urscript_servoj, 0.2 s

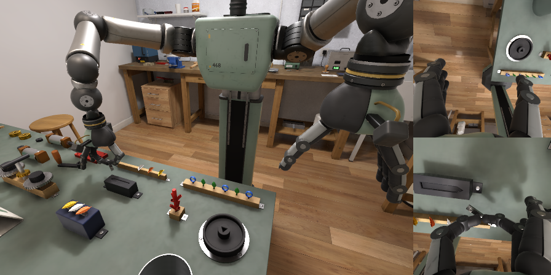R joints 107 44 -123 97 -67 10 -141, 549 -297 58, 0 1 -100, 20 -98 -1, 0, tips 0 -11 129, 23 83 143, 0 7 131, -23 82 143. L joints 129 33 -134 81 -76 35 -140, 602 315 244, 0 0 -100, 0 -100 0, 126, tips 0 76 145, 23 -74 147, 0 -74 147, -23 -74 147. Torso joints 691. Base. Camera 912 215 454, -81 -33 -49, -37 93 -2
servoj([1.8750, 0.7742, -2.1539, 1.6845, -1.1697, 0.1742, -2.4643]) # right
rq_move(254) # right
set_thumb([0.000, -0.011, 0.129]) # right
set_index([0.023, 0.083, 0.143]) # right
set_middle([0.000, 0.007, 0.131]) # right
set_ring([-0.023, 0.082, 0.143]) # right
servoj([2.2551, 0.5768, -2.3304, 1.4152, -1.3261, 0.6028, -2.4466]) # left
rq_move(0) # left
set_thumb([0.000, 0.076, 0.145]) # left
set_index([0.023, -0.074, 0.147]) # left
set_middle([0.000, -0.074, 0.147]) # left
set_ring([-0.023, -0.074, 0.147]) # left
set_torso([0.691])
set_base([0.000, 0.000, 0.0000])

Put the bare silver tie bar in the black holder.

servoj([1.8778, 0.7148, -2.1544, 1.6561, -1.1667, 0.1970, -2.5746]) # right
rq_move(255) # right
set_thumb([0.000, -0.007, 0.127]) # right
set_middle([0.000, 0.002, 0.128]) # right
set_ring([-0.023, 0.083, 0.143]) # right
servoj([2.2542, 0.5757, -2.3307, 1.4134, -1.3259, 0.6034, -2.4473]) # left
set_base([0.000, 0.000, 0.0002])
